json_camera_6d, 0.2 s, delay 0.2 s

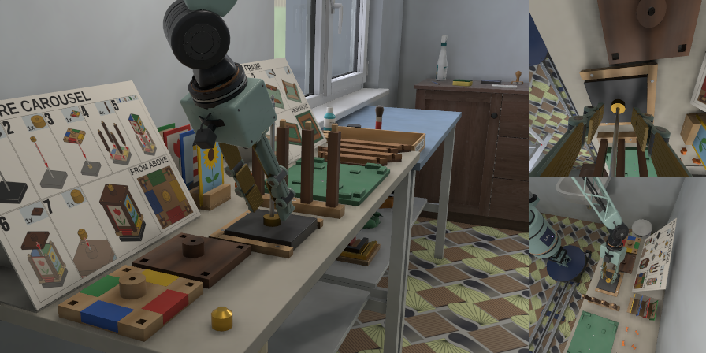R 6 44 1001, 31 74 60, -77 -18 62, 60. Camera 384, 0 -96 -27
{"arm": {"position": [0.006, 0.044, 1.001], "rotation": [-0.564, 0.648, -0.512, -0.766, -0.178, 0.618], "gripper": 0.060}}

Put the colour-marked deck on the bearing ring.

{"arm": {"position": [-0.045, 0.024, 0.932], "rotation": [-0.563, 0.648, -0.512, -0.765, -0.174, 0.620], "gripper": 0.060}}
